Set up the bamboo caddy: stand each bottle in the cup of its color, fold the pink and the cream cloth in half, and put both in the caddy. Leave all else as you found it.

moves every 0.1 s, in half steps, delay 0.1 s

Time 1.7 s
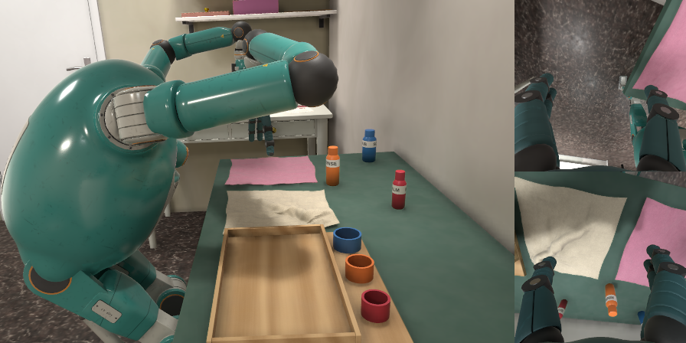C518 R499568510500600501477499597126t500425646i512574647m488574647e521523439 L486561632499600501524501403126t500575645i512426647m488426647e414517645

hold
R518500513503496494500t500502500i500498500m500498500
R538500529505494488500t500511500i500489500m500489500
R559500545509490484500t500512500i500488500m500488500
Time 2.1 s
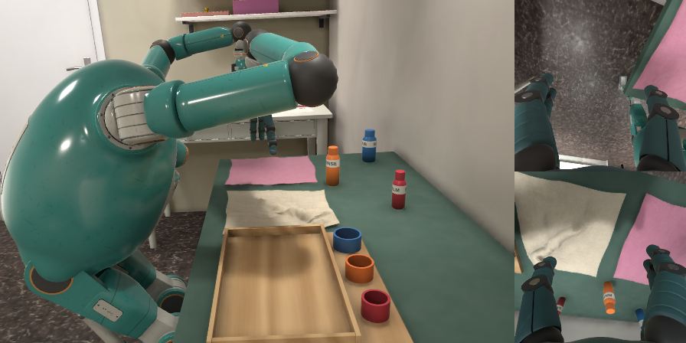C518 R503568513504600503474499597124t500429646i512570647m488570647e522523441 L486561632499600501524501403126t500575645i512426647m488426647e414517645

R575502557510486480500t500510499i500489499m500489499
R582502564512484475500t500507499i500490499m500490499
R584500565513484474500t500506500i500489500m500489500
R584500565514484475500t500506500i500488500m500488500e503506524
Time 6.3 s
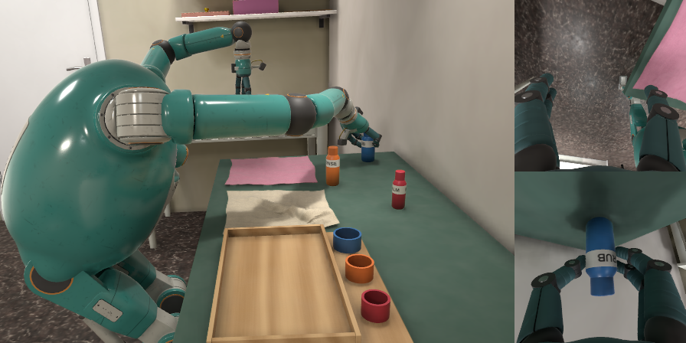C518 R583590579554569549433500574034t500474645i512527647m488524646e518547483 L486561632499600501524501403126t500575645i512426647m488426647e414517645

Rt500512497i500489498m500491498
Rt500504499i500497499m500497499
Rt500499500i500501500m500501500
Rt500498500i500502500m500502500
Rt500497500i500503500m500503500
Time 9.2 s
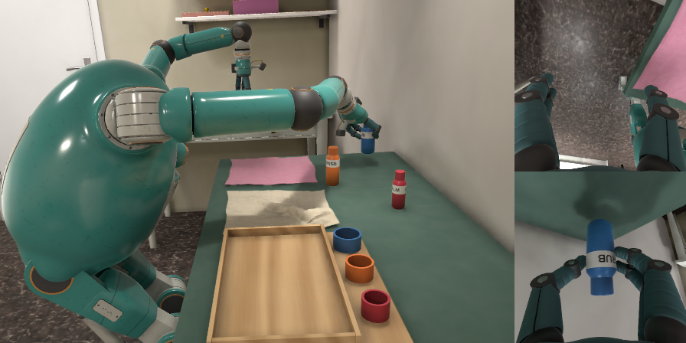C518 R580578571554568549433500574036t500474645i512527646m488526646e522540472 L486561632499600500524501403126t500575645i512426647m488426647e414517645

R469474407499498501500
R467490397499498501500
R467496397
R465500395499496501500
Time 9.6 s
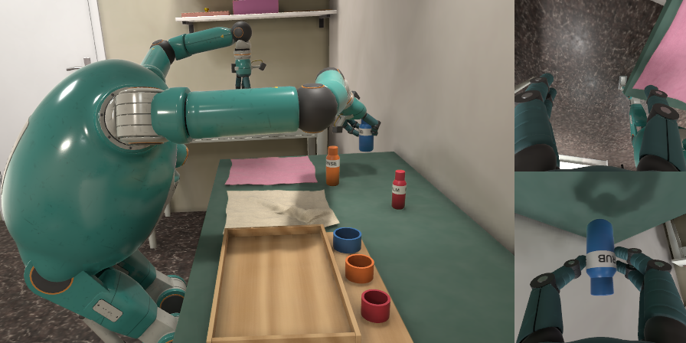C518 R573574550554568549432500573036t500474645i512527646m488526646e524538448 L486561632499600500524500403126t500575645i512426647m488426647e414517645

R465500395
R465500395500498503500e475486391
R464500394500498503500
R465498395
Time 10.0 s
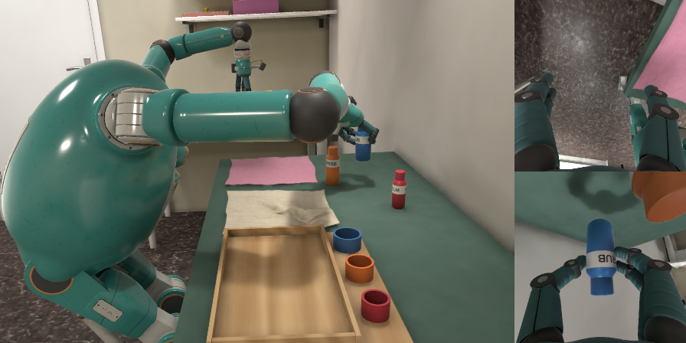C518 R566574527552569551430500572036t500474645i512527646m488526646e519536424 L486561632499600500524500403126t500575645i512426647m488426647e414517645

R467500394499498501500
R467500397499496501500
R465500398
R465498395499498501500
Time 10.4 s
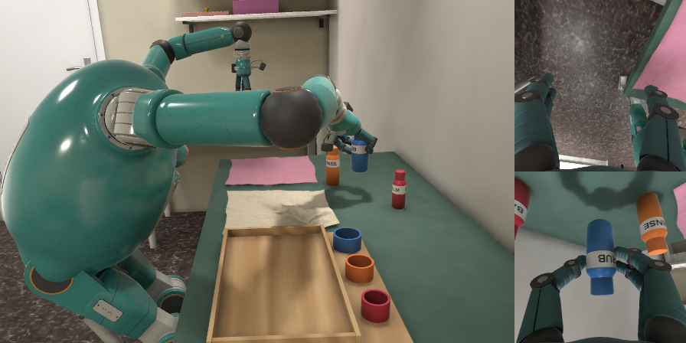C518 R559574504551569551429500571036t500474645i512527646m488526646e506532402 L486561632499600500524500403126t500575645i512426647m488426647e414517645

R465498395
R467498397500498503500
R467498397
R467498397500498500500
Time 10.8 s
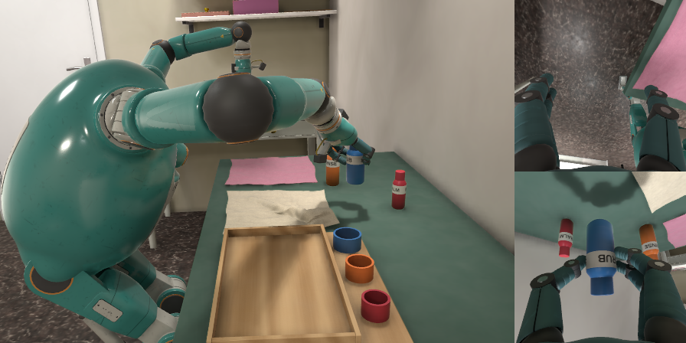C518 R551573481550570552428499570036t500474645i512527646m488526646e485523386 L486561632499600500524501403126t500575645i512426647m488426647e414517645

R465498398499498501500
R467498397499498501500
R465498395e394458480
R467498397500498500500
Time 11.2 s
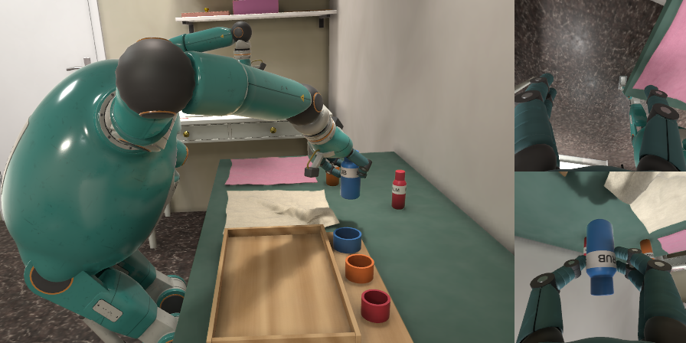C518 R544573458549570552427500569036t500474645i512527646m488526646e462512379 L486561632499600500524501403126t500575645i512426647m488426647e414517645

R467498400500496500500
R470502405499496501500
R473506419
R482514446
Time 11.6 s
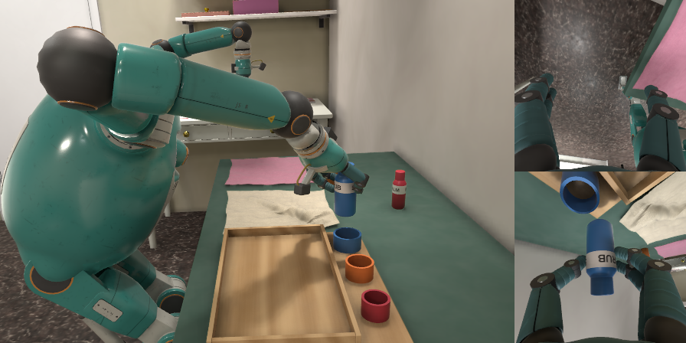C518 R537574438548570553426500567036t500474645i512527646m488526646e444510377 L486561632499600500524501403126t500575645i512426647m488426647e414517645

R490520475
R497516492
R500506497
hold
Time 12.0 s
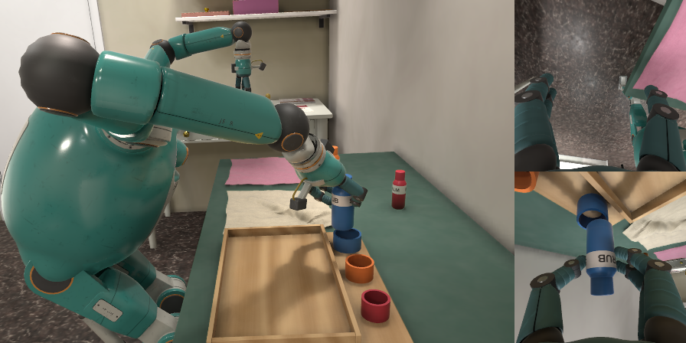C518 R536577434548570553426500567036t500474645i512527646m488526646e442511377 L486561632499600501524501403126t500575645i512426647m488426647e414517645

hold
hold
R504498498494500503500
R510498495490500508500
R512498492490500508500
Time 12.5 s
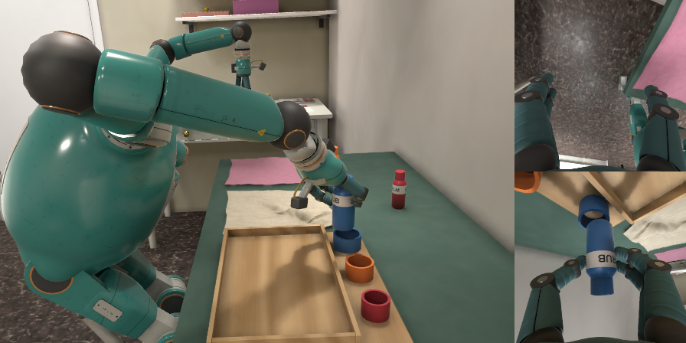C518 R537577434545574550426500567036t500474645i512527646m488526646e444510377 L486561632499600501524501403126t500575645i512426647m488426647e414517645

R511498494490500505500
R506498497
R501498499499500501500
hold
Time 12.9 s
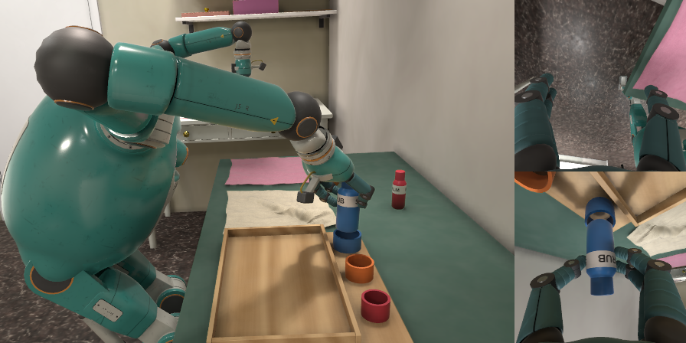C518 R538576433544577547426501567036t500474645i512527646m488526646e446510377 L486561632499600501524501403126t500575645i512426647m488426647e414517645

hold
hold
R499512501
R499524501
R499532501
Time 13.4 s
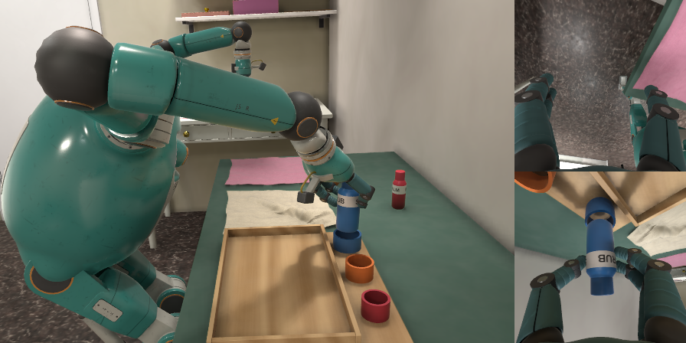C518 R538578433544577547426501567036t500474645i512527646m488526646e447510377 L486561632499600501524501403126t500575645i512426647m488426647e414517645

R499532501
R497530500
R499524499
R499514499
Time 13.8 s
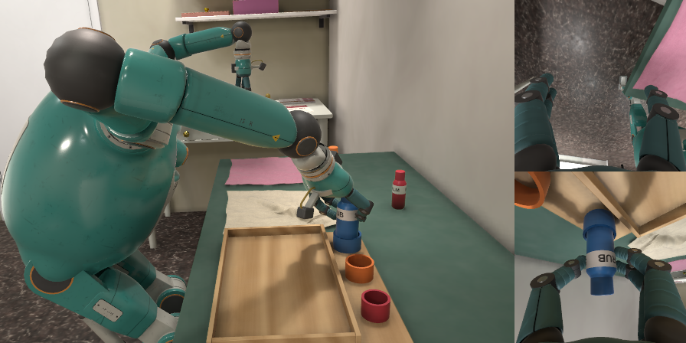C518 R538585433544577547426501567036t500474645i512527646m488526646e449510377 L486561632499600501524501403126t500575645i512426647m488426647e414517645

hold
hold
R500500500
Rt500511497i500491498m500491498
Rt500504499i500497499m500497499
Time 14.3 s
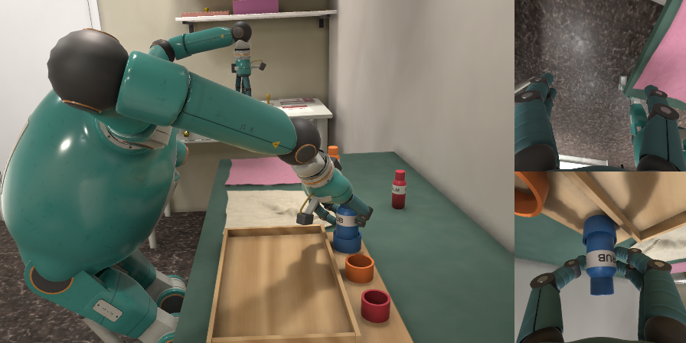C518 R538586433544577547426501567036t500473645i512527646m488526646e450511377 L486561632499600501524501403126t500575645i512426647m488426647e414517645

R500502500t500499500i500501500m500501500
Rt500498500i500502500m500502500
Rt500497500i500503500m500503500
Rt500496500i500504500m500504500
Rt500493500i500506500m500506500
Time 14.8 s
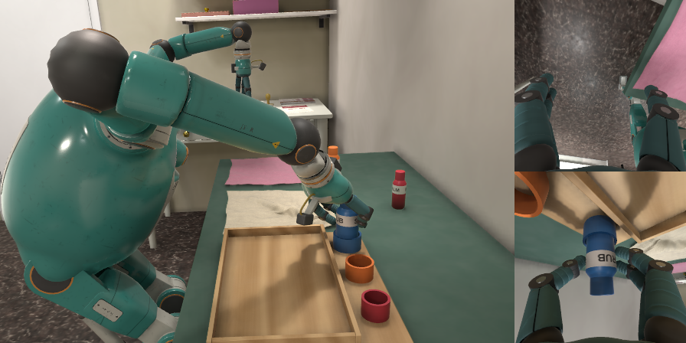C518 R538586433544577547426501567042t500470645i512530647m488529646e450511377 L486561632499600501524501403126t500575645i512426647m488426647e414517645

hold
hold
hold
hold
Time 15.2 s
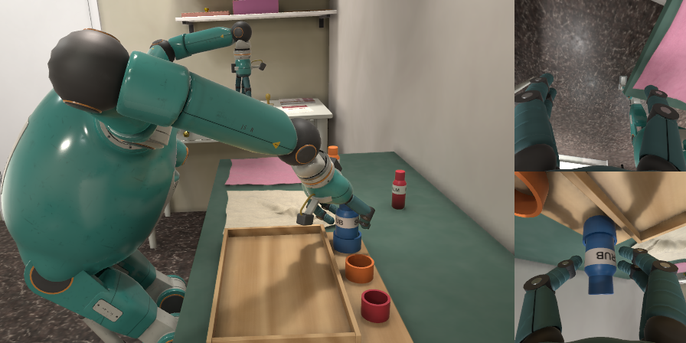C518 R538586433544577547426501567053t500464645i512535646m488534646e450511377 L486561632499600501524501403126t500575645i512426647m488426647e414517645

hold
R491480492500502500500t500498500i500501500m500502500
R484458482499504501500
R476438476499508501500t500499500
R478428480499510501500i500501500
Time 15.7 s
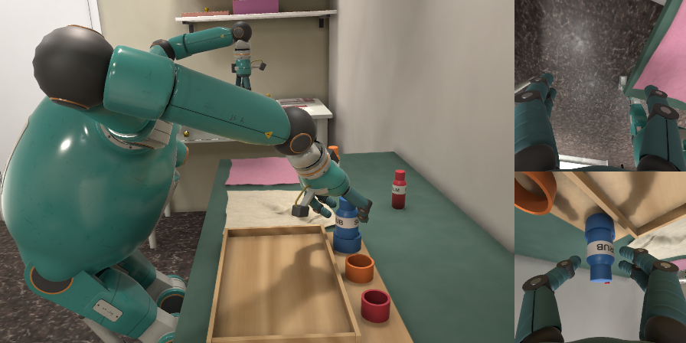C518 R535578430545577545428501569055t500463645i512535646m488535646e442509378 L486561632499600501524501403126t500575645i512426647m488426647e414517645

R495432509499518504500
R519448544497524506500
R543478572497524506500
R555504588499522504500
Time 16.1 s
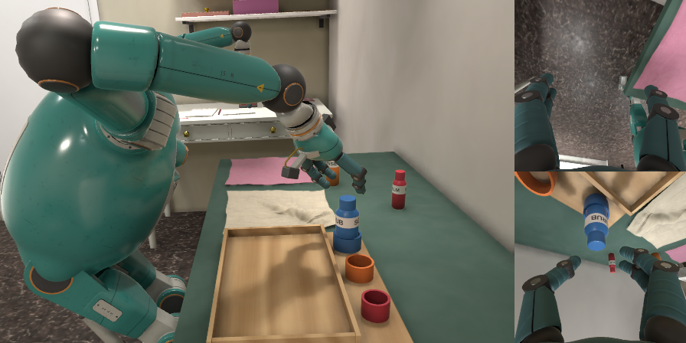C518 R538567437548580536440500580056t500463645i512536646m488536646e446504380 L486561632499600501524501403126t500575645i512426647m488426647e414517645

R558516593499522504500
R560516592497522503500
R561514591499522501500
R561514591499522501500
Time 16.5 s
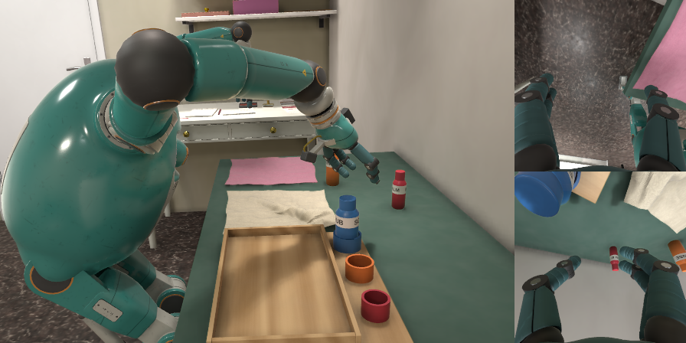C518 R553572460551582526455499589056t500463645i512536646m488536646e475517382 L486561632499600501524501403126t500575645i512426647m488426647e414517645

R561514593499524501500e637594560
R560514592499522501500e623572579
R555516588499520501500
R549520574499518501500
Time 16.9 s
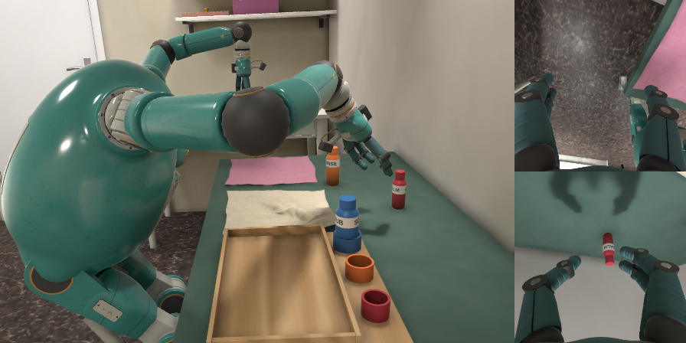C518 R564574476552583518468500595056t500463645i512536646m488536646e502534398 L486561632499600501524501403126t500575645i512426647m488426647e414517645

R536522549499512501500
R525522526499506501500
R512514508
hold
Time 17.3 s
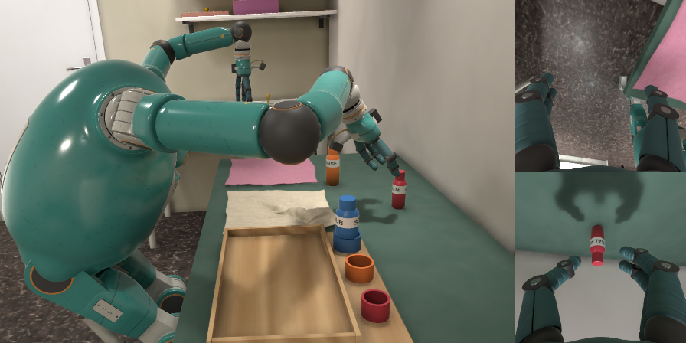C518 R570579483552584514474500597056t500463645i512536646m488536646e510539407 L486561632499600501524501403126t500575645i512426647m488426647e414517645

hold
R499500501
hold
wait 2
R508514500t500505500i500495500m500495500
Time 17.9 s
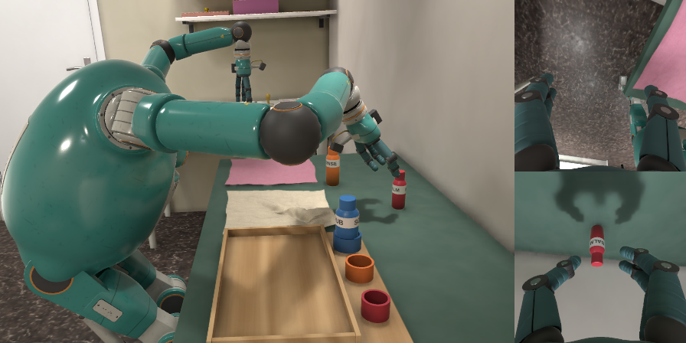C518 R569579484552584514474500596056t500463645i512536646m488536646e509539406 L486561632499600501524501403126t500575645i512426647m488426647e414517645

R518530498
R523542499t500505500i500495500
R526544502t500505500i500495500m500496500
R521538503t500505500i500495500m500496500
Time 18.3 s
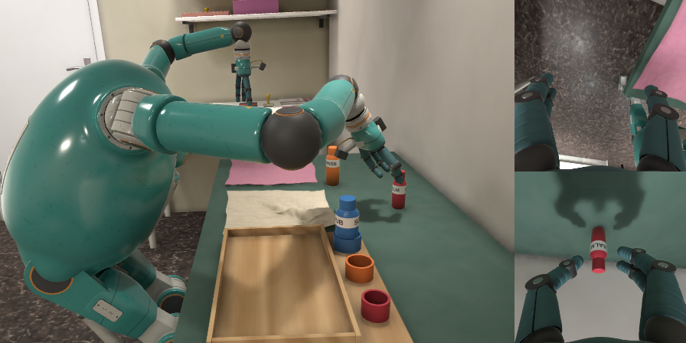C518 R573585484552584514474500596046t500468645i512531646m488531646e510543408 L486561632499600501524501403126t500575645i512426647m488426647e414517645

R517526505t500505500i500495500m500496500
R509512502t500505500i500495500m500496500
R503504500t500505500i500495500m500496500
Rt500504500i500495500m500496500
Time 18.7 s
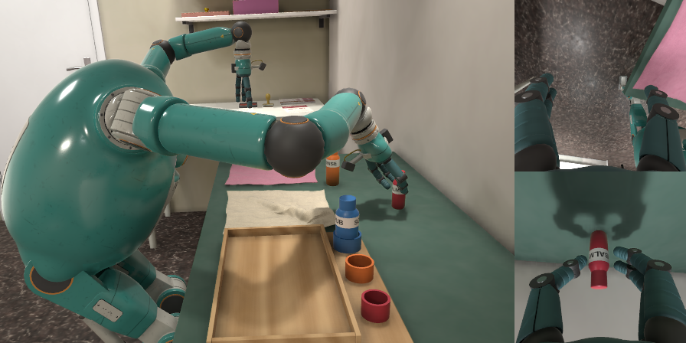C518 R576590484552584514474500596034t500475645i512525646m488526646e511545409 L486561632499600501524501403126t500575645i512426647m488426647e414517645

R500500500t500504500i500495500m500496500
Rt500504500i500495500m500496500
Rt500504500i500495500m500496500
Rt500502500i500495500m500499500
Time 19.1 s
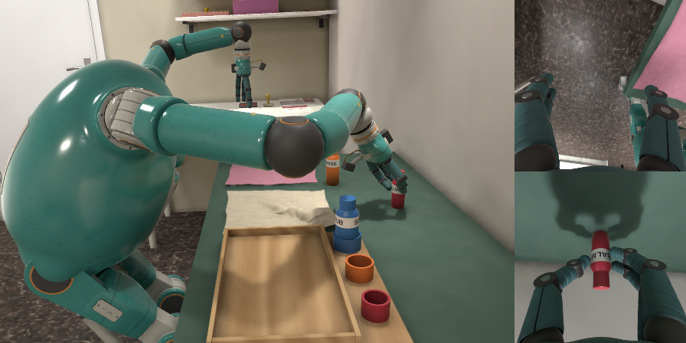C518 R576590484552584514474500596026t500478645i512520646m488523646e511545409 L486561632499600501524501403126t500575645i512426647m488426647e414517645

Rt500499500i500495500m500501500
Rt500504499i500498499m500498499
Rt500510497i500495498m500493499
Rt500513496i500494497m500492498
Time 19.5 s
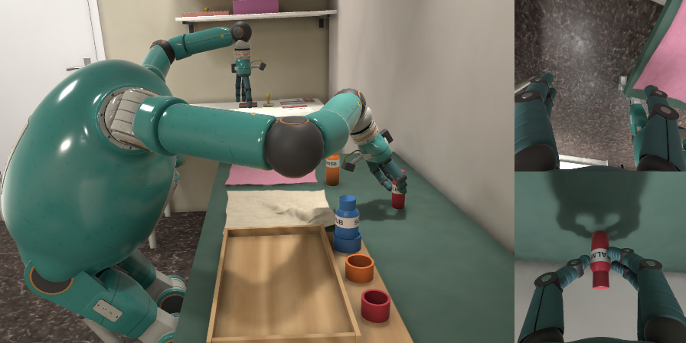C518 R576590484552584514474500596024t500478646i512517647m488522646e511545409 L486561632499600501524501403126t500575645i512426647m488426647e414517645

Rt500511496
Rt500511496i500492497m500491497
hold
Rt500508497i500494498m500493498
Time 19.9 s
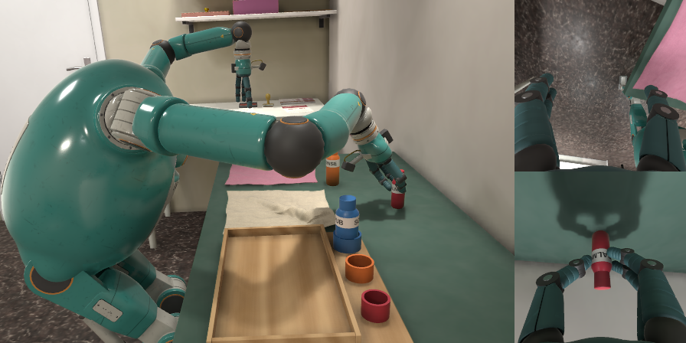C518 R576590484552584514474500596022t500481645i512517646m488522646e511545409 L486561632499600501524501403126t500575645i512426647m488426647e414517645

Rt500503499i500498499m500498499
Rt500499500i500501500m500501500
Rt500498500i500502500m500502500
Rt500497500i500503500m500503500
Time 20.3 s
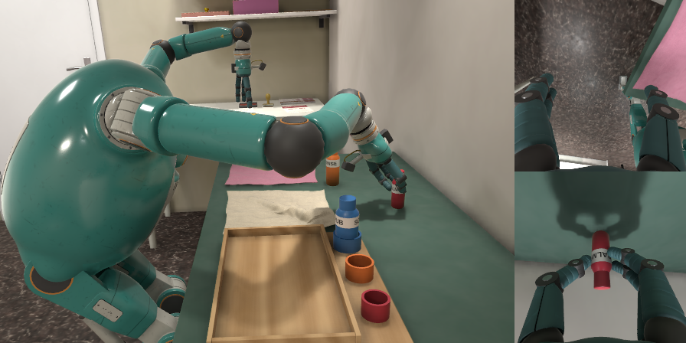C518 R576590484552584514474500596025t500479645i512519646m488523646e511545409 L486561632499600501524501403126t500575645i512426647m488426647e414517645

Rt500496500i500504500m500504500
Rt500495500i500506500m500504500
Ri500505500m500501500
Ri500504500
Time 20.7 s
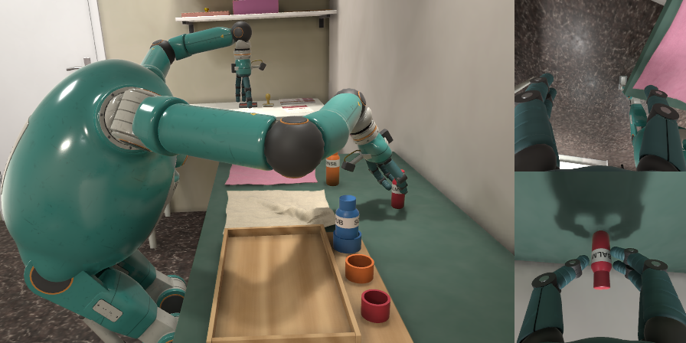C518 R576590484552584514474500596035t500474645i512524646m488527646e511545409 L486561632499600501524501403126t500575645i512426647m488426647e414517645

hold
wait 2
R504500501t500505500i500495500m500496500
R509500502
Rm500496500
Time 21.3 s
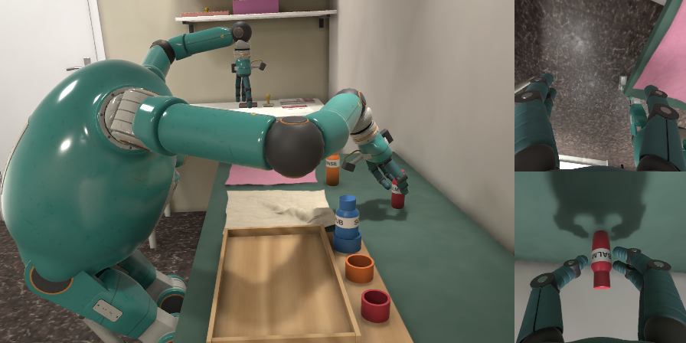C518 R577590484552584514474500596032t500475645i512524646m488525646e511545410 L486561632499600501524501403126t500575645i512426647m488426647e414517645

Rt500505500i500495500m500496500
R500500500t500505500m500496500
Rt500499500i500501500m500496500
Rt500503499i500498499m500498499
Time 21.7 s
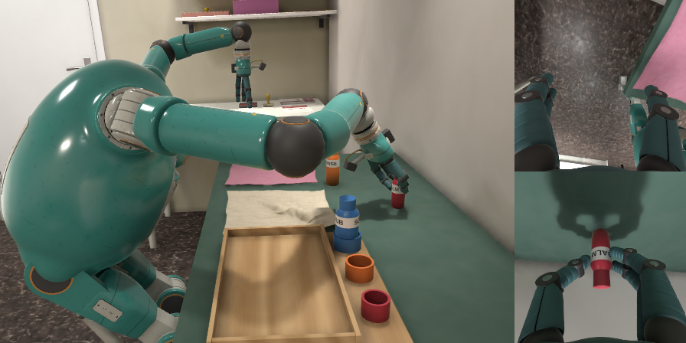C518 R577590484552584514474500596026t500478646i512521647m488521647e511545410 L486561632499600501524501403126t500575645i512426647m488426647e414517645

Rt500509497i500493498m500494498
Rt500515495i500489497m500491497
Rt500511496i500492498m500493498
Ri500491498m500492498
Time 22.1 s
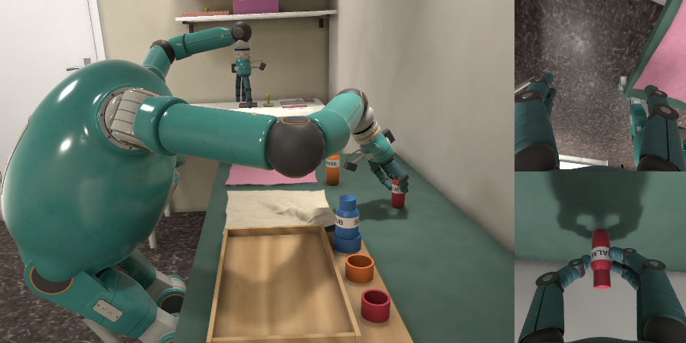C518 R578590485552584514474500596023t500480645i512520646m488520646e511545410 L486561632499600501524501403126t500575645i512426647m488426647e414517645

Rt500510496
Rt500511496
Ri500490497
R501496499500502500500m500491497
R498480496500504500500
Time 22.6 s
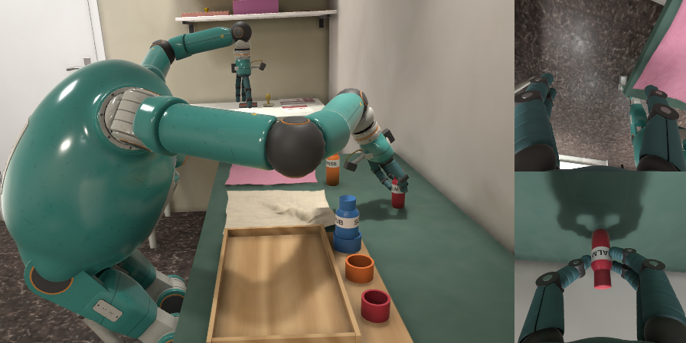C518 R578590484552584514474500597023t500480645i512520647m488520646e511545410 L486561632499600501524501403126t500575645i512426647m488426647e414517645

R497460489500506500500t500512496
R489446468500512500500i500489496
R478444447500518500500t500513495m500490497
R470458426500520500500t500514495i500488496m500489497
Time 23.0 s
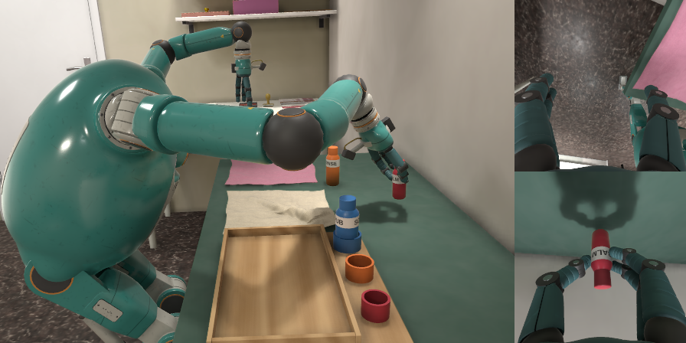C518 R574578476554584508485500599023t500480645i512520646m488520646e509540406 L486561632499600500524501403126t500575645i512426647m488426647e414517645

R466478415501522501500
R463490407500522503500e443462438
R462494406499522501500e436458439
R460496404500524500500
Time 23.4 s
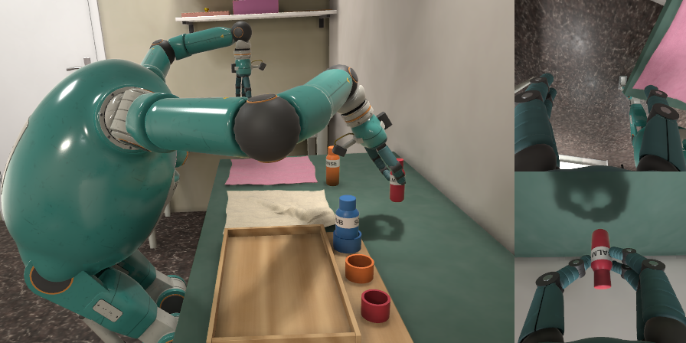C518 R567576458554584501499500600022t500480645i512520646m488520646e497532393 L486561632499600500524501403126t500575645i512426647m488426647e414517645

R462496406501524501500
R463496407500522503500
R463496404499522501500
R463496404499522501500
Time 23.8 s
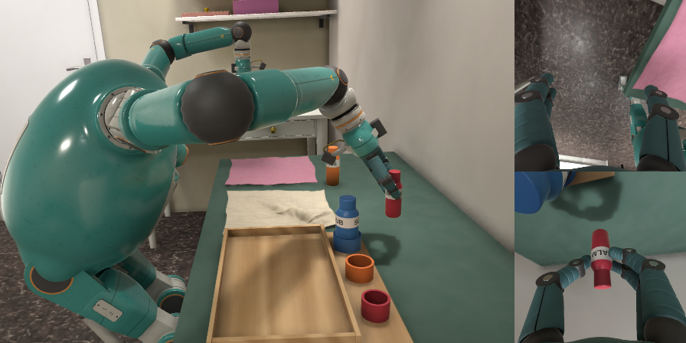C518 R559576437553585492516500599022t500480645i512520646m488520646e481521383 L486561632499600500524501403126t500575645i512426647m488426647e414517645

R462494406500522503500
R462494406501522501500
R462496406500522500500
R463496404499524501500e431458499
